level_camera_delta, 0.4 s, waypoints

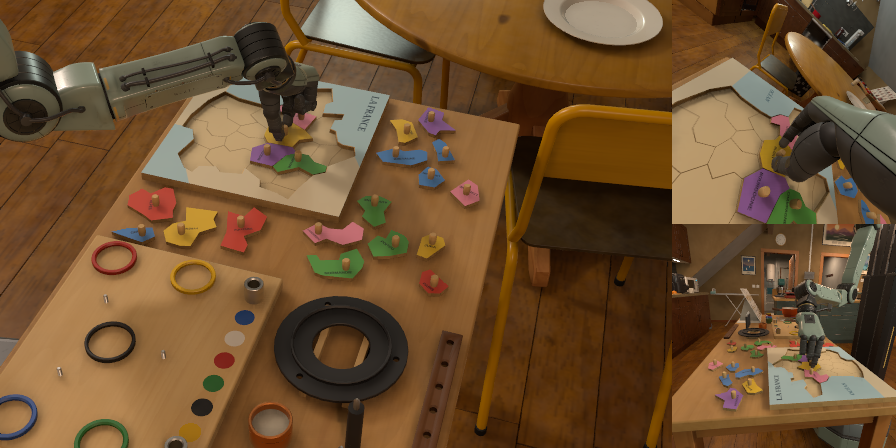R -49 983 1295, 2 100 2, 36 -2 93, 9, tips 19 36 149, 21 75 150, 9 53 79, -14 49 73. Base. Camera 1019, 3 68 73, 100 -4 0

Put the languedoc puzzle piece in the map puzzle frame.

R503477492500497500501t500499500i500501500m499500509r500499506
